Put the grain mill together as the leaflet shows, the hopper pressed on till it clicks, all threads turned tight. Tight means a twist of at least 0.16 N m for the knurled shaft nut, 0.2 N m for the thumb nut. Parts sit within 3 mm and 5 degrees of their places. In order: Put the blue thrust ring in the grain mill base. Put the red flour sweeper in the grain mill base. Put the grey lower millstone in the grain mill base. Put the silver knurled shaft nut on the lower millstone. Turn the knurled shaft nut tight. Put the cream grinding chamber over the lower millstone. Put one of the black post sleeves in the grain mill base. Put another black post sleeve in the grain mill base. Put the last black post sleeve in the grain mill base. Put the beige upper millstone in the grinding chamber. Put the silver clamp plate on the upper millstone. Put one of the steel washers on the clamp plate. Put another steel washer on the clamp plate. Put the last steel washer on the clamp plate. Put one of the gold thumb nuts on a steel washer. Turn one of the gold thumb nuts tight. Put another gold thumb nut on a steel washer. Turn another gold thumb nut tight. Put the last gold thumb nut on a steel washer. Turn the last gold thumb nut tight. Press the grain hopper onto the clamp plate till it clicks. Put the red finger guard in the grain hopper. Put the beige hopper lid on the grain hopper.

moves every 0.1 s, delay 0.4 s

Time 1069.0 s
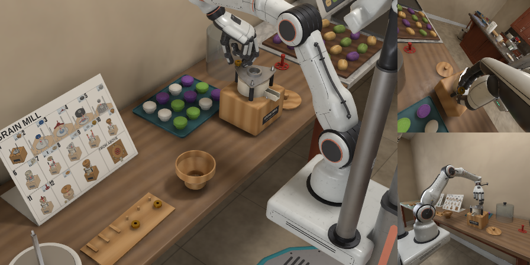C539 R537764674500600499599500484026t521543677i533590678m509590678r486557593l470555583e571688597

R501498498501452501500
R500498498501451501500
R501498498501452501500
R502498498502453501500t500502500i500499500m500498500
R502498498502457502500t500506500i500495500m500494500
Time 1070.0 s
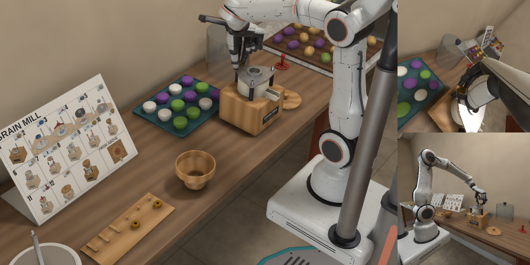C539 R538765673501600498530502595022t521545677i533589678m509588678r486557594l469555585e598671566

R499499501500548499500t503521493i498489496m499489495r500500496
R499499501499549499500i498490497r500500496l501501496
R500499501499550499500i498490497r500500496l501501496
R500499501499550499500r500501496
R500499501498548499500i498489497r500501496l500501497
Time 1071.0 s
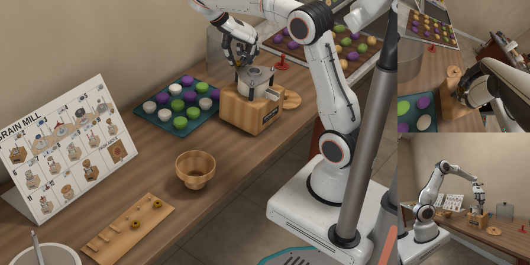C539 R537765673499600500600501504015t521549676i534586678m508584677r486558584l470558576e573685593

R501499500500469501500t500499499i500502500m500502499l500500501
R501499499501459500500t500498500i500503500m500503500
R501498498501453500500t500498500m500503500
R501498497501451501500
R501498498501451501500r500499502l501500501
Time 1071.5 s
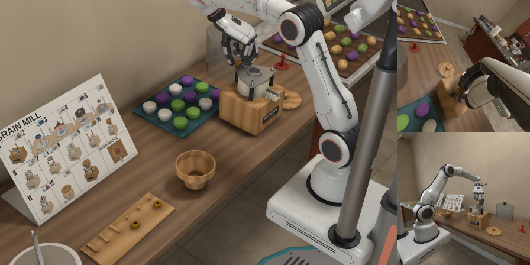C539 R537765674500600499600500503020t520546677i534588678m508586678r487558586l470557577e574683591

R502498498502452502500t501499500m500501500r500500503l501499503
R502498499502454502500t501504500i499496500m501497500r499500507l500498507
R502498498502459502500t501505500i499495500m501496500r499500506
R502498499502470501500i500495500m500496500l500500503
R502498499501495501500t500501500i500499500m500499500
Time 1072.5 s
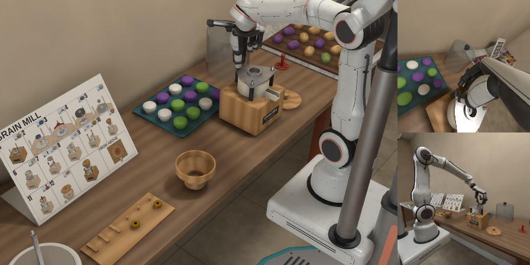C539 R538765673500600499521501598019t521547677i534588679m509587678r486557594l470556584e599671565

R500499501499550498500i498489497r500501496l501501497
R500499501499549499500t503520494r500501496l500501497
R501499501498545500500r500501496l500501497
R501499501498538500500t503517495i498491497m500494498
R501499501499525499500t501507498i499496499m500498499r500500501l501500500
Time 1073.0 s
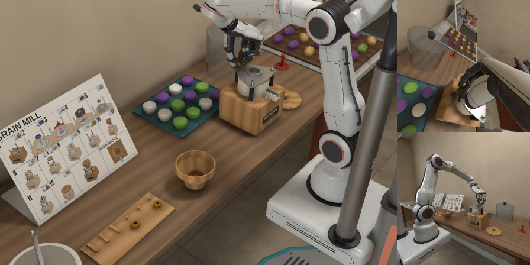C539 R537765673499600500588501548015t521549676i534586678m508584677r486557587l470557578e580678583

Rt500499500i500501500m500501500l500499502
R502499500499491500500t500499500i500501500r500500502
R502499499499476501500t500499500i500502500m500502500
R501499499500464501500t500498500i500502500m500502500
R501499499501456501500i500503500m500502500
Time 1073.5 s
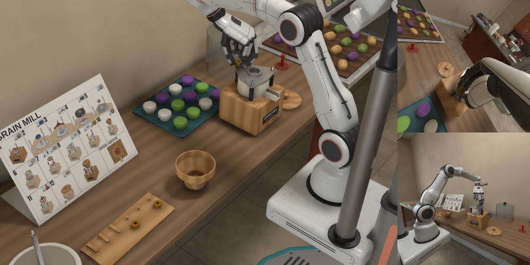C539 R537765673500600500599500485016t520548676i534586678m508585677r486558583l470558575e571687596

R501498498501452501500
R501498497501451501500t501499499i500501500
R501498498502452501500r500500502l501500501
R502499498502452501500t501499500m501501500r500500503l501499503
R502498498502456502500t500503501i500494500m501497501r500499508l501498507
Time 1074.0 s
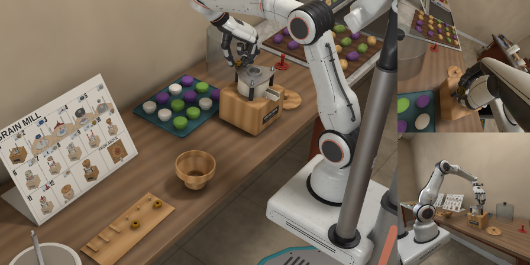C539 R538765674500600498591501542023t520544677i534590678m508588677r486558585l469557577e582677581

R502498499501461502500t500503501
Rt500504500i499493499m500496500
R501498499501506501500t500505500i499499499m500501500
R500499499501528501500t501507498i499494498m500496498r499500499l500500499
R500499500500541500500t502514496i498490497m500492497r500500496l500500497
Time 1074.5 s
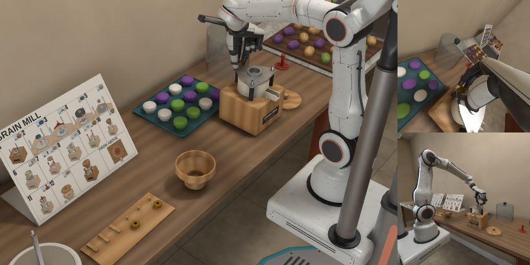C539 R538765673501600498532501595023t521544676i534589679m509588678r486557589l470556581e597671567

R500500501500547499500t503520493i498486496m499488495l501500496
R499500501499549499500m499490496r500500496l501501496
R499499500499549499500t503521493r500500496l501501496
R500499501499550499500i497488496r500500496
R500499501498549499500r500501496l500501497
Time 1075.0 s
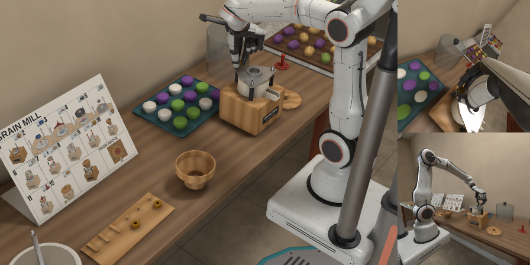C539 R538765673499600499556501583016t521547677i534586678m509585678r486557591l470555582e591673572

R501499501498544499500r500501496l500501497
R501499501499535499500t502513496i498492498m500494498r500500498l500500498
R501499500499518500500t500503499i500498499m500499499r500499501l501499501
Rt500499500i500501500m500501500r500499503l500500502
Rt500499500i500501500m500501500l500500502
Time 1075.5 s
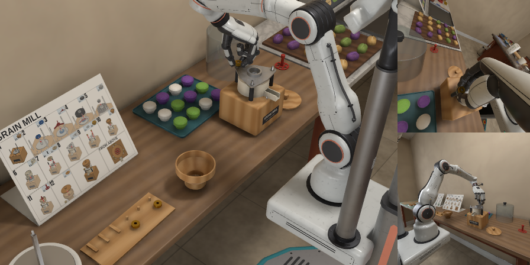C539 R537765673499600500599501516015t520548676i534585678m508584677r486557585l470557577e576682588

Rt501499500i500502500m500502500
Rt501498500i500502500m500502500
Rt501497500i500503500m500503500
Rt500498500
Rt500499500m500502500r500500503l500500502
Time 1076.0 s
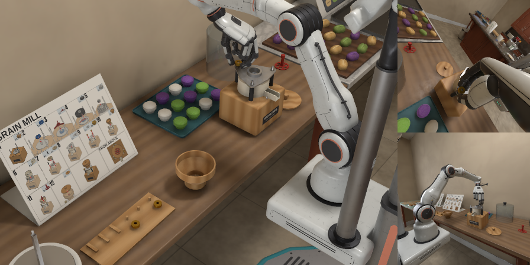C539 R537765673500600500599500484020t520546677i535587679m508586678r487556586l470557577e571688596

Ri499500500l501498504
Rr500500503l501498504
Rr499500503l501499503
Rm501501500r499500503l500500502
Rt501500500l500500502
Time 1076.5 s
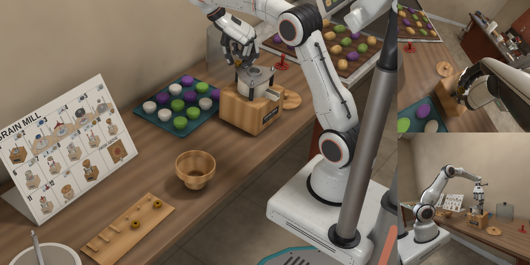C539 R537765673500600499599500484026t521543677i534590679m508589678r487556589l470556580e571688596

Rr500501502l500501502
hold
R501499500500491500500
R501499500500478500500
R501499499500465500500
R501499498501456501500
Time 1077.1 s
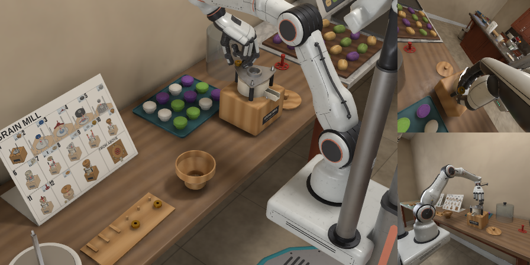C539 R537765673500600499599500484026t521543677i534590679m509590678r486557593l470555584e571688596

R501498498501452501500
R501498498501451501500
R501498498502451501500
R502498498502452502500
R502498498502455502500t500505500i500493499m500495500
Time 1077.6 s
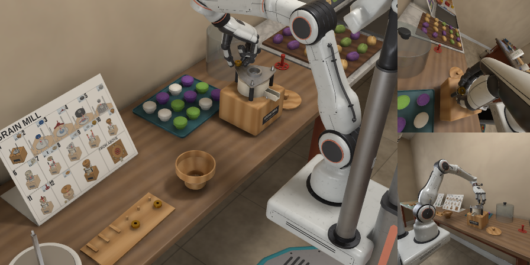C539 R538765674500600498588501548026t522543677i534590679m509590678r486557593l470556585e581677582

R502498499502460502500
R501498499502476501500i500494500m500495500
R501498499501503501500t500499500i499500500m500498500
R500499499500526501500t500507498i499496499m499497499r500500499l500500499
R500500500500540500500t501515496i498491497m499493497r500500496l501500496
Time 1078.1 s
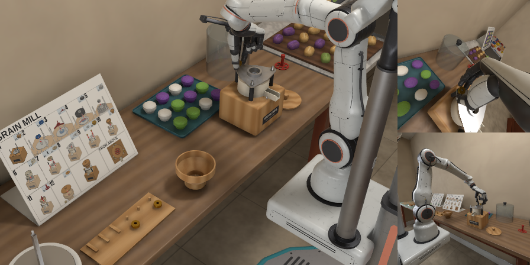C539 R538765673501600498527501596021t522545677i534587678m509588678r486557593l470556585e597671567

R500500500500546499500t502521493i498488496m499490495
R499500501499549499500r500500496l501501496
R500500501499549499500t502521493i498488496m500491496r500500496l501501496
R500500501499551499500r500501496
R500500501498549499500r500501496l500501497
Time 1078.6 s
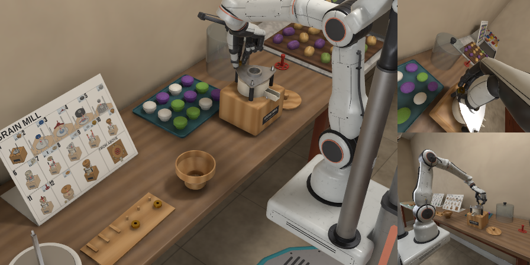C539 R538765673499600500562501579016t521548676i534585678m509584678r486557590l470556581e591673572

R500500501498544499500r500501496l500501497
R501500501498536499500t502515496i498492498m500493498r500500498l500500498
R501500501499519500500t501504499i500498499m500498499r500500501l501499501
R501500500499503500500t500499500i500501500m500500499r500500503
R501499499499486500500t501499500i500502500m500501499r500500502
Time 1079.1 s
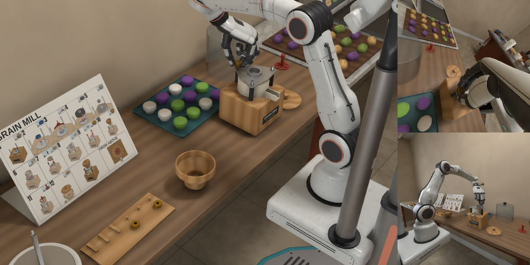C539 R537765673500600500600500501015t520548676i534584678m509585678r486558584l470558576e573684592

R501500500500472500500t501498500i500502500m500502500l500500501
R501499499501461501500t500498500i500502500m500502500
R501499498501454501500t500498500i500503500m500503500
R501498498501452501500t500498500i500502500m500502500
R501498498501450501500t500499500i500502500r500500501
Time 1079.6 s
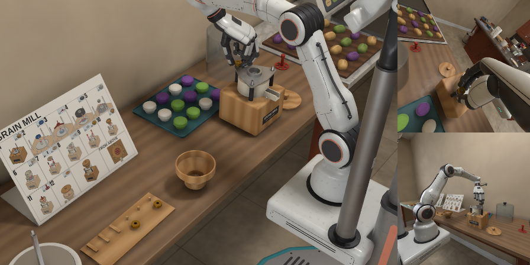C539 R537765674500600499600500505020t520545676i534587678m509587677r487557586l470557577e573684592

R502498498501452501500r500500503l500500502
R502498498502452501500t501502500i499497499m500499500r499500508l500499507
R502498499502457502500t501505500i499494499m500496500
R502498499502465502500i500495500
R501498499501488502500t500504500i500501500m500496500
